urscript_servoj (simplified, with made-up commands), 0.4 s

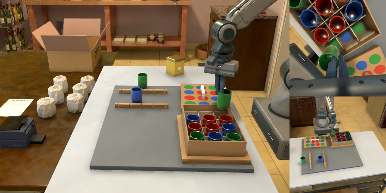R joints 10 0 24 130 2 51 -47, 373 85 162, -3 2 -100, 86 -50 -4, 4. Torso joints 573. Base. Camera 612 1116 632, 3 -90 -43, -100 -4 0
servoj([0.1758, 0.0012, 0.4222, 2.2705, 0.0356, 0.8983, -0.8191])
rq_move(245)
set_torso([0.573])
set_base([0.000, 0.000, 0.0000])

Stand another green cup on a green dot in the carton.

servoj([0.1567, 0.1092, 0.4218, 2.3407, -0.0236, 0.7299, -0.7617])
rq_move(241)
set_base([0.000, 0.000, -0.0001])
